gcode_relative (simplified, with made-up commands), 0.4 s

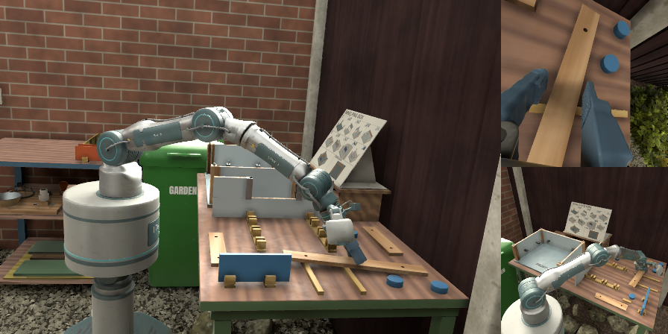R 847 -350 803, 58 -14 -80, 3 -98 19, 59. Base. Camera 542 -1471 1312, -2 97 -23, 100 4 7

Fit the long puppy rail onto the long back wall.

G91 G1 X-0.4 Y3.8 Z-5.4 A-0.2 B-0.2 C0.0 S58.1
